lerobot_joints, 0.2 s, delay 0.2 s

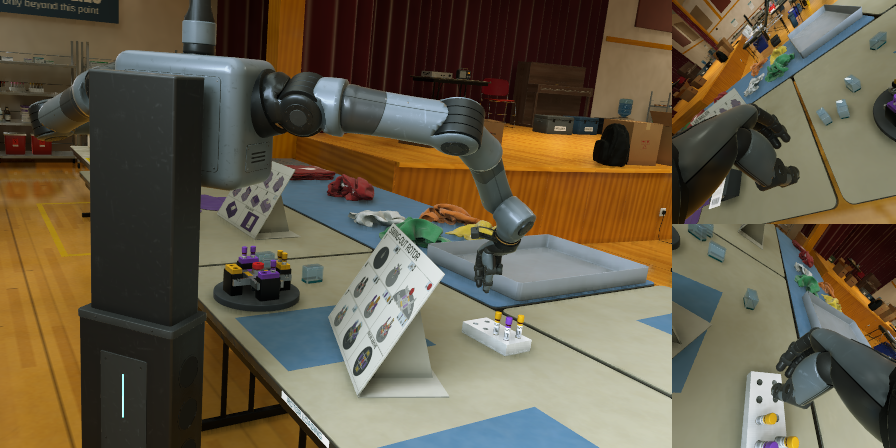R joints 28 88 -59 78 134 -30 -57, 502 -550 946, 0 1 -100, 91 41 0, 19, tips 17 29 124, 25 64 125, 6 64 125, -13 40 66. L joints 17 68 -17 104 73 -58 -4, 590 361 1089, 0 0 -100, -89 46 0, 39, tips 17 -19 124, 26 -74 125, 6 -75 124, -13 -40 66. Torso joints 819. Base. Camera -1066 -732 1425, 91 34 -23, 37 -93 8
{"right_j1.pos": 27.7, "right_j2.pos": 87.5, "right_j3.pos": -58.8, "right_j4.pos": 77.6, "right_j5.pos": 133.9, "right_j6.pos": -30.2, "right_j7.pos": -56.7, "right_grip.pos": 19, "right_thumb_x.pos": 16.9, "right_thumb_y.pos": 29.3, "right_thumb_z.pos": 123.7, "right_index_x.pos": 25.1, "right_index_y.pos": 64.4, "right_index_z.pos": 124.5, "right_middle_x.pos": 5.6, "right_middle_y.pos": 64.4, "right_middle_z.pos": 124.9, "right_ring_x.pos": -13.1, "right_ring_y.pos": 40.3, "right_ring_z.pos": 66.5, "left_j1.pos": 17.1, "left_j2.pos": 68.2, "left_j3.pos": -16.8, "left_j4.pos": 103.9, "left_j5.pos": 73.0, "left_j6.pos": -58.5, "left_j7.pos": -3.9, "left_grip.pos": 40, "left_thumb_x.pos": 16.7, "left_thumb_y.pos": -19.2, "left_thumb_z.pos": 123.5, "left_index_x.pos": 26.0, "left_index_y.pos": -74.5, "left_index_z.pos": 124.8, "left_middle_x.pos": 5.6, "left_middle_y.pos": -74.6, "left_middle_z.pos": 124.4, "left_ring_x.pos": -13.1, "left_ring_y.pos": -40.1, "left_ring_z.pos": 66.2, "t1.pos": 819.3, "forward.pos": 0.0, "left.pos": 0.0, "turn_left.pos": 0.0}

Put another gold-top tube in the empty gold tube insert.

{"right_j1.pos": 23.9, "right_j2.pos": 85.3, "right_j3.pos": -55.4, "right_j4.pos": 68.2, "right_j5.pos": 140.5, "right_j6.pos": -34.6, "right_j7.pos": -65.8, "right_grip.pos": 20, "right_thumb_x.pos": 17.0, "right_thumb_y.pos": 29.1, "right_thumb_z.pos": 123.8, "right_index_x.pos": 24.7, "right_index_y.pos": 64.9, "right_index_z.pos": 124.5, "right_middle_x.pos": 5.6, "right_middle_y.pos": 64.4, "right_middle_z.pos": 124.9, "right_ring_x.pos": -13.3, "right_ring_y.pos": 40.7, "right_ring_z.pos": 66.2, "left_j1.pos": 17.2, "left_j2.pos": 68.4, "left_j3.pos": -16.6, "left_j4.pos": 104.0, "left_j5.pos": 73.2, "left_j6.pos": -58.7, "left_j7.pos": -3.9, "left_grip.pos": 41, "left_thumb_x.pos": 16.6, "left_thumb_y.pos": -19.4, "left_thumb_z.pos": 123.5, "left_index_x.pos": 25.9, "left_index_y.pos": -74.4, "left_index_z.pos": 124.8, "left_middle_x.pos": 5.6, "left_middle_y.pos": -75.2, "left_middle_z.pos": 124.4, "left_ring_x.pos": -13.4, "left_ring_y.pos": -40.9, "left_ring_z.pos": 65.5, "t1.pos": 817.7, "forward.pos": 0.0, "left.pos": 0.0, "turn_left.pos": 0.0}
